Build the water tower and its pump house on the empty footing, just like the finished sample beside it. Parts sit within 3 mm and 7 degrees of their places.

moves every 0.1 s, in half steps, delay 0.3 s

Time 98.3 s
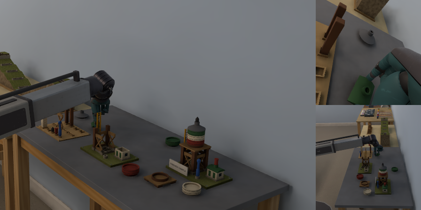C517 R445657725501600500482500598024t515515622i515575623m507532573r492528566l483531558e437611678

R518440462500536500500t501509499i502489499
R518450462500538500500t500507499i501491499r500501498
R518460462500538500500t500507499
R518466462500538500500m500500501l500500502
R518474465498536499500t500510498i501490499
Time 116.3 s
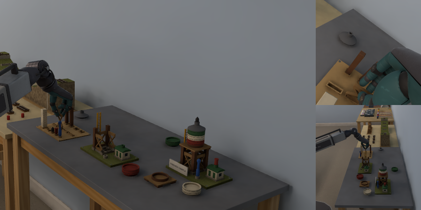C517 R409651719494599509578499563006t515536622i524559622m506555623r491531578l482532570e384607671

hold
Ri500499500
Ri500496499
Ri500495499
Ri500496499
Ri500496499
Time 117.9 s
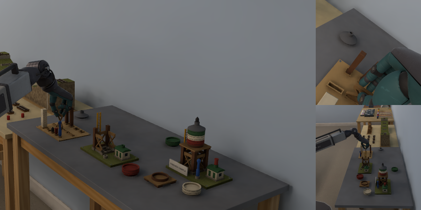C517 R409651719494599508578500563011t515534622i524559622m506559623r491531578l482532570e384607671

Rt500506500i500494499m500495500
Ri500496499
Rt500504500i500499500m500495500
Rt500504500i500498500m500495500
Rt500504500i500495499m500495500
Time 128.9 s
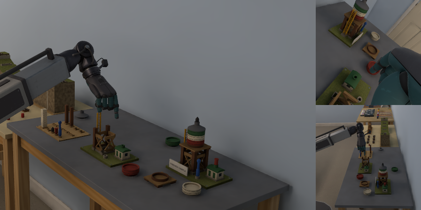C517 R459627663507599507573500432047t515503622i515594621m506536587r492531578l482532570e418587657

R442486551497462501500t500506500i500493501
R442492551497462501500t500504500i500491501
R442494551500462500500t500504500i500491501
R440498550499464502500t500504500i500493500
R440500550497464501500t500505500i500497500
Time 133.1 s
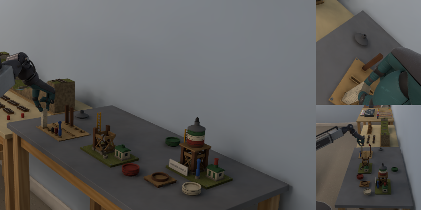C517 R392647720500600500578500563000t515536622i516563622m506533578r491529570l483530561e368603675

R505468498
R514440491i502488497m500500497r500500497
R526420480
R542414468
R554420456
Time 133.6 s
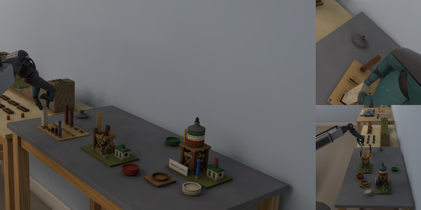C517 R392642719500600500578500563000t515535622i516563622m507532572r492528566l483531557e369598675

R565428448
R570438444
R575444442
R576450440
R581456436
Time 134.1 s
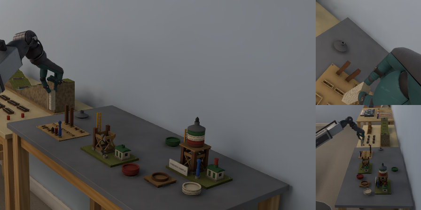C517 R405621709500600500578500563000t515536621i516564622m507532571r492528565l483530557e380581665

R582462434
R582468434
R582472434
R584480433
R588488431
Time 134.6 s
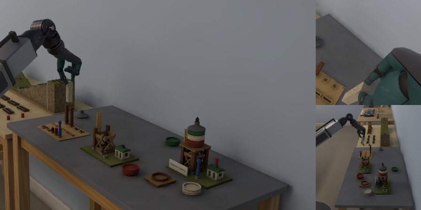C517 R426609692500600500578500563000t515536621i516564622m507532571r492528565l483530557e398571651

R585500432500498500500
R582512432t503514495i502486497m500500499r500501498
R577534439
R569556446
R547580461
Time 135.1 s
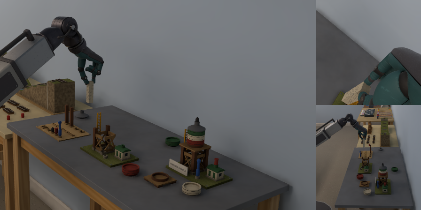C517 R448606674500600500577500564000t515536621i516564623m507532571r492528565l483530557e416570636

R527598478
R511604492i501488497
R503600499
R500580500t501513495i501488497
R500558500t502514495i502486497
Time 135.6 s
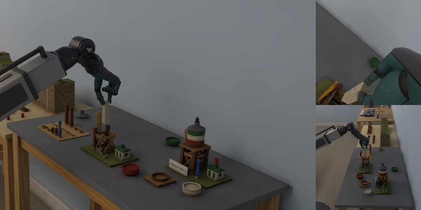C517 R461626663500600500577500564000t516536622i516563622m507532570r492529564l483531557e424588628

R502530501
hold
Rt501515494
Rt501514494i502488497
Rt501513495i502489498
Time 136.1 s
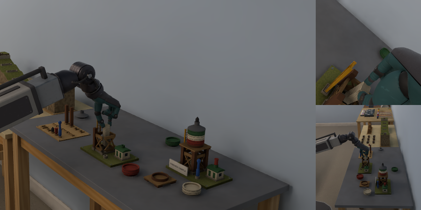C517 R460642663500600500577500564000t516536622i516564622m507532570r492529564l483531557e423599627

Rt501512495i501489498
R500500500t502513495i502486497
R499500502t502514494
hold
R502500501t501515494
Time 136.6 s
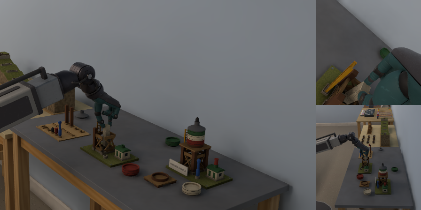C517 R460642663500600500577500564000t516536622i515564622m507532570r492529564l483531557e423599627

hold
hold
R504504497500502500500t501514494i501488497
R504508497
R502510496499502502500
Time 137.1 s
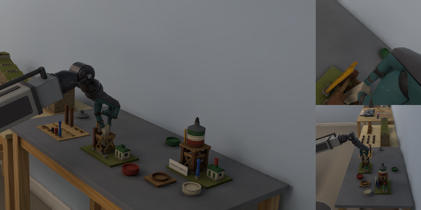C517 R460642663500600500577500564000t515536622i516563622m507532570r492529564l483531557e423599627

R501512498t502514495i502486497
R503514499
R502514501
R502514501
R500512500
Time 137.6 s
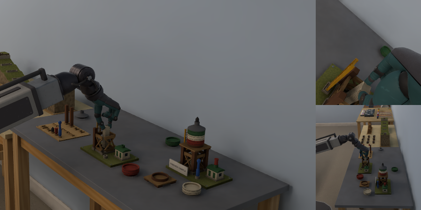C517 R460644663500600500578501563000t515537621i515564623m507532570r492529564l483531557e423601627

R500508500
hold
hold
Rt501511496i501491498
Rt500504499i500497500r500500499
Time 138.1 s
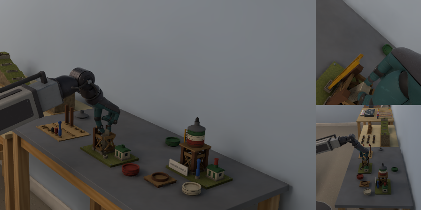C517 R460646663500600500578501563000t515536622i516563622m507532570r492529564l483531557e423603627

R504502500t500499500i500501500r500499500
Rr499500500
Rt500499500r500500499
Rt500499500i500501500
Rt500497500i499503501r500500499
Rt500491500i499507501m500500504r500500503l500500502
Ri500505500m500501507l500501508
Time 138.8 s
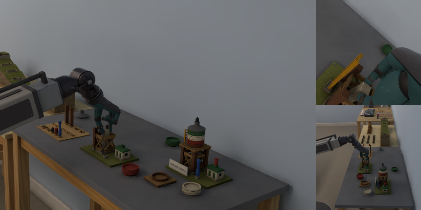C517 R461647663499600500578501563000t515534622i515565623m507532570r492529565l483530557e423603627

R500500500t500495500i500502500m500500509r499502509l500500506
Rm500503510l500501509
Rm500502506r500501505
Rm500503505r500501503l500501505
Rr500501503
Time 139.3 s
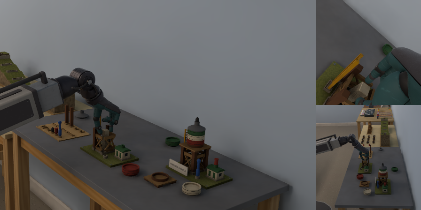C517 R460647663499600500578501563011t515525622i515571623m507533577r492529570l483531562e423603627

Rm499501503l500501502
Rm499501503l500501502
Rl500501502
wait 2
R502488501t500499500
R502470501
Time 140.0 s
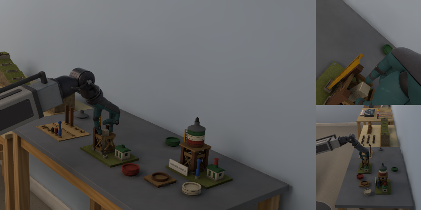C517 R460647663499600500578501563013t515525622i515571623m506536587r492531578l482532570e423603627

R502442501
R497422505
R483422529
R466438557
R454460575
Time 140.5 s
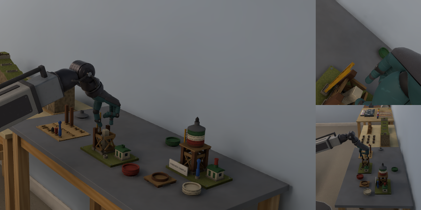C517 R460635663500600500578500563014t515524622i515571623m506536587r492531578l482532570e423594628

R448480583
R444494586
R444502586503500499500
R446508587
R446512587
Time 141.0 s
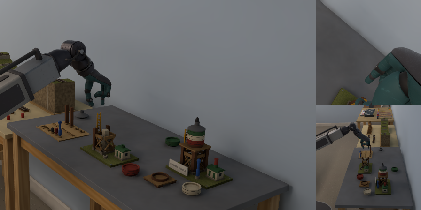C517 R448626682500600499578501563014t515524622i515571623m506536587r492531578l482532570e414585644

R447518585
R447520585500498500500
R447524585
R446530582
R450536578
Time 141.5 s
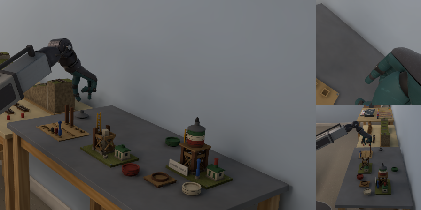C517 R432629705501600500578500563014t515524622i515571623m506536587r492531578l482532570e402588664

R454540571
R469540551
R482536531
R494522512
hold
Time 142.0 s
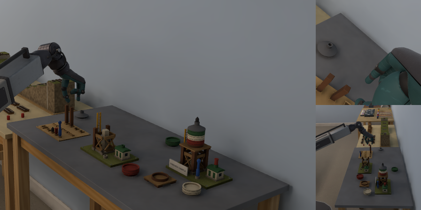C517 R420637724500600500577500563014t515524622i515571623m506536587r492531578l482532570e393594679

hold
hold
hold
R503508499501500498500t500502500i500498500
R503518499t500505500i500495500
R501522498t500505500
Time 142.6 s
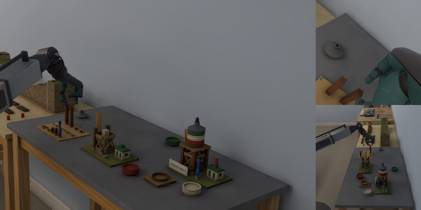C517 R418641726500600500577500563014t515524622i515571623m506536587r492531578l482532570e391598683

R503518499t500505500i501495500
R503514499t500505500i501495499
R503510499t500504500i501495499
R503506499t500504500i500498500
Rt500505500i499503501
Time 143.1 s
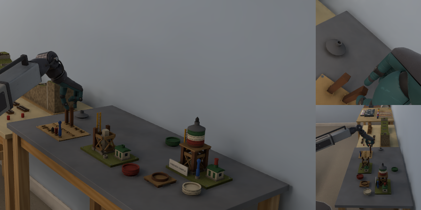C517 R419646726501600501577499563005t515530622i516565623m506536587r492531578l482532570e390602683

Ri500502501
Rt500503500i500498500
Ri501496499
Ri501495499
Rt500504498i500497499
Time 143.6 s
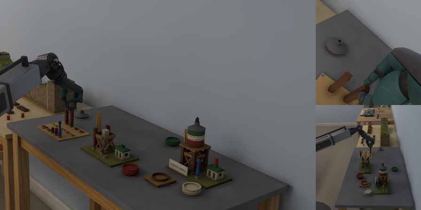C517 R419647726501600501577499563000t515537622i516563622m506536587r492531578l482532570e390603683

Rt501510496i501493499m501499497r500499497l501499498
Rt502516494i502487497m501498496r500499496l501499496
Ri502485496m500498496r500499496l502499496
Rm500498496r500499496l502499496
Rt502516494m500498496r500499496l501500496
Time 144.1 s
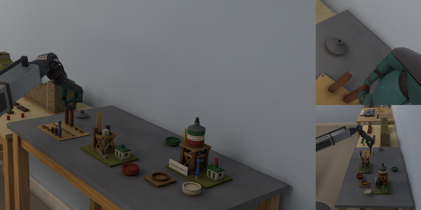C517 R419647726501600501577499563000t515539621i516561622m507536585r492531576l482532568e390603683

Rt502515494m500498496r500499496l501499496
Ri502487496m500499496r500499496l501499496
Rt501514495i502488497m500499496r500499496l501500496
R501498498m501499496r500499496
R503486499t502515494i502486496m501499496r500499496
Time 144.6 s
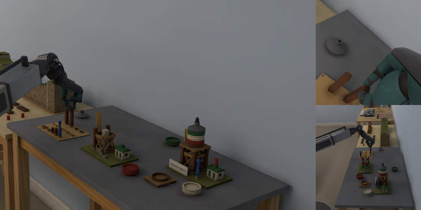C517 R419647726501600501577499563000t515538622i516560622m506533580r492529571l484530561e390603683

R505470496t502514494i502487496m500499496r500500496l500500498
R515446483t502513495i502489497m500499496r500500496
R528426467
R545422449t502515494i502486496m500500497r500500497
R556432436m500500497
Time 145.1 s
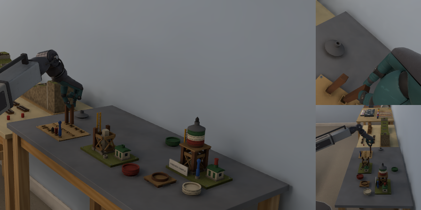C517 R420641725501600501577499563000t515538622i516560622m507532574r492528566l484530557e391598681

R562444429
R564452425
R566458421
R569464419
R570472417
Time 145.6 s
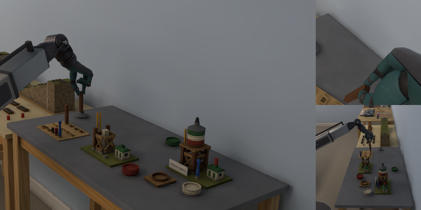C517 R432625710501600501577499563000t515539622i516561622m507532571r492528565l484530556e400585670

R570478417499500502500
R570484417
R571492415
R570504417
R573516416
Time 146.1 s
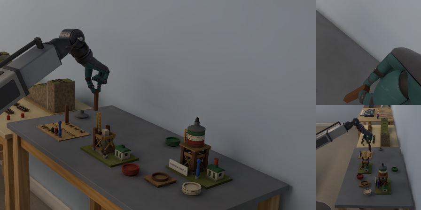C517 R451616686500600501577499563000t515539622i516561622m507532571r492528565l484530556e418577648

R566534424
R558554431
R542576450
R526592471
R511584488
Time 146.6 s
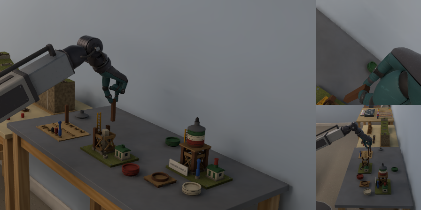C517 R469623666500600501577499563000t515539622i516561622m507532571r492528565l484530556e432583630

R504564497
R500534500
hold
hold
hold
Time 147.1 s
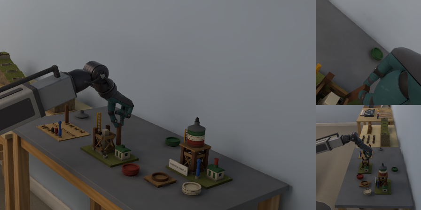C517 R472641661500600500577499563000t515539622i516561622m507532571r492528565l484530556e433598626

R495504502500504500500
R489506503502506501500
R489506503
R495504502500502500500
R497506501
R500512500
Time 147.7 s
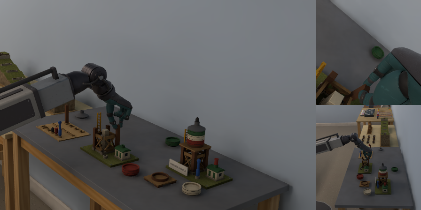C517 R470642662500600501579499561000t515539622i516561622m507532571r492528565l484530556e431599627

R503514499
R503514499
R500514500
R500512500
R502508501
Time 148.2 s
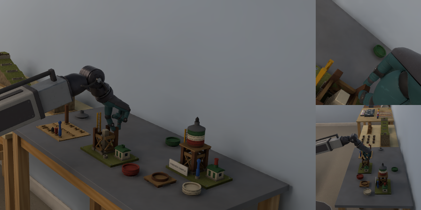C517 R470644662500600501579499561000t515539622i516561622m507532571r492528565l484530556e431602627

hold
hold
hold
Rt501508497i501492498r500500499
Rt500501500i500499500r500500499
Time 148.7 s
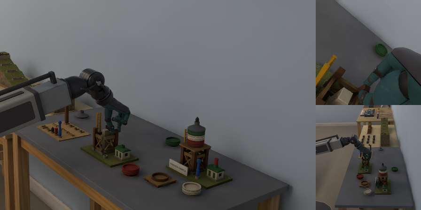C517 R470646662500600501579499561000t515539622i516561622m507532571r492528565l484530556e430603627

Rt500499500i500501500r499500500
Rr499500500
Rt500499500i500501500r500500499
R502500501t500499500r500500499
Rt500496500i499504501
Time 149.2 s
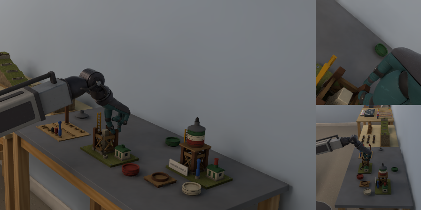C517 R470646662500600501579499561000t515537622i516562622m507532571r492528565l483530556e430603627

Rt500489500i499508501m500502505r500500503l500499504
Rm500501506r500502509l499500508
Ri500503500m499503512
Rt500498500r499501505l499502509
Ri500499500m500503505r499502505l500502507
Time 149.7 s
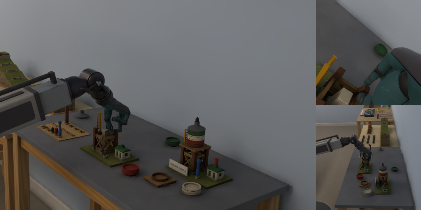C517 R470646662500600501579499561005t515530622i515568623m507533573r492528567l483530558e430603627

Rm500501503r499501503l500501503
Rm500501503r500501502l500501502
Rm500500504l500501502
hold
hold
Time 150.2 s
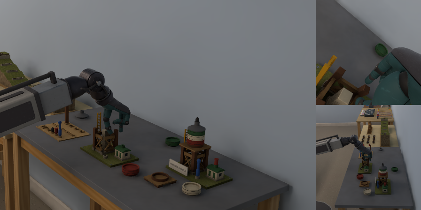C517 R470646662500600501579499561011t515526622i515569623m506536584r491531577l482532568e430603627

R501486498t500498500i500502500
R500466500
R495438509
R486418522
R470418541
R453432559
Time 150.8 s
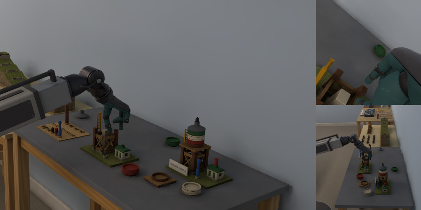C517 R469641662500600501579499561014t515525622i515571623m506536587r491531578l482532570e430597627

R444450572
R441466580500498500500
R437482582
R436492584
R432500587
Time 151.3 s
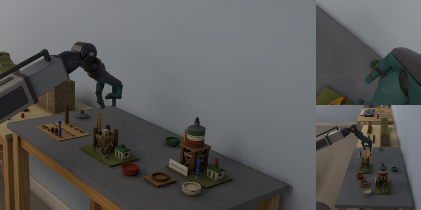C517 R458623676501600501579499561014t515524622i515571623m506536587r491531578l482532570e421583641

R436506584
R436512584
R436516584500498500500
R436522584
R437526582
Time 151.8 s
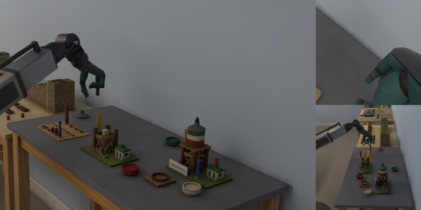C517 R442622696501600501579499561014t515524622i515571623m506536587r491531578l482532570e409582657

R438532580502498501500
R439538579
R443544574
R450550566
R464548547
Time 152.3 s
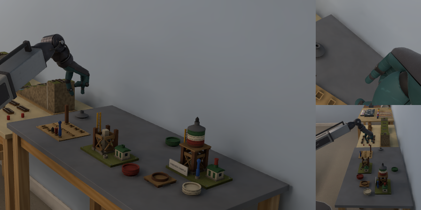C517 R425628719501600500578499562014t515524622i515571623m506536587r491531578l482532570e395587677

R480542526
R493524510
hold
R503500499
hold
